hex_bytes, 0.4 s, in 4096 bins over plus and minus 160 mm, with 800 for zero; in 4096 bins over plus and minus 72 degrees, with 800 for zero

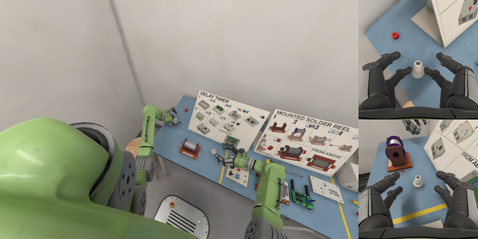R 256 692 307, -69 43 59, 65 0 76, 75, tips 19 -45 146, 18 45 147, -18 45 147, -18 -45 146. L -24 682 559, 57 72 39, 35 22 -91, 74, tips 18 45 147, 18 -45 146, -18 -21 144, -18 20 144. Base. Head 26 51. Camera 754, 0 78 63, 100 0 0

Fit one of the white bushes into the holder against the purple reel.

80080080080080080068380080080080080080080080080080080080078EA6367D7A160899B6A3800800800800800800800800800800800800800800800800800
